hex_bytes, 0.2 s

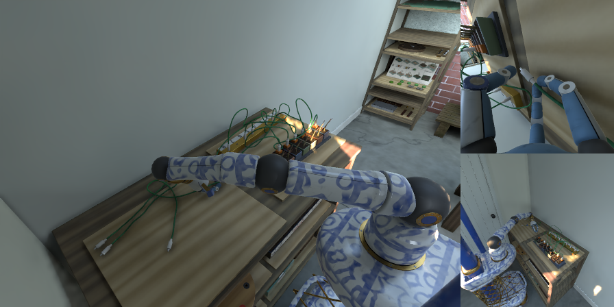R -65 663 652, 58 69 43, -78 62 7, 27, tips 0 -47 147, 7 4 147, -8 4 147. Base. Camera 1537, -2 63 78, 100 3 0

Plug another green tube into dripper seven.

800800800800800800D8F80084180D800800800800800800800800800
